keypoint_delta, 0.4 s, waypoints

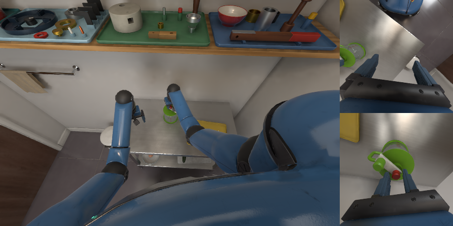R 7 798 585, -7 98 18, -93 0 -36, 35. L -206 690 387, 0 100 0, -94 0 -35, 94. Base. Camera 958, 0 84 55, 100 0 0

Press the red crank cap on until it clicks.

R502452495 L500500500 B500500500
